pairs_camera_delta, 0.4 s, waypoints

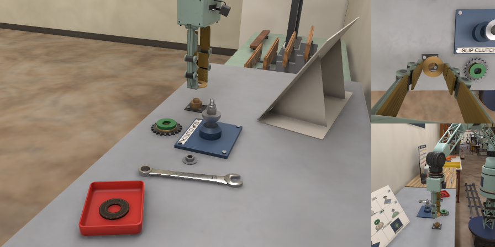R 37 -140 1037, -1 89 46, -49 40 -77, 56. Camera 457, 2 -89 -46

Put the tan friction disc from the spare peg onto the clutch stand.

position x=+24 y=+13 z=-148 rotation rx=-0.2 ry=-0.2 rz=+0.5 grip=-10
